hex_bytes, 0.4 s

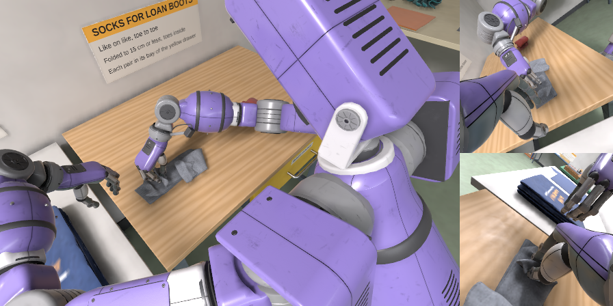R -238 622 447, 1 100 -1, -66 0 -75, 1, tips 16 35 125, 22 50 126, 4 50 126, -13 48 122. L -340 550 339, 0 100 0, -67 0 -75, 38, tips 15 -20 125, 21 -73 125, 4 -73 125, -12 -74 121. Base. Camera 1477, -2 75 66, 100 3 0

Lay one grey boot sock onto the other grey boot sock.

80680681A7FC7F57F9B6D7F271981E80B92E80E7F98D38067FC8B97FB8008008008008008009B0800800800800800800800800800800800800800800800
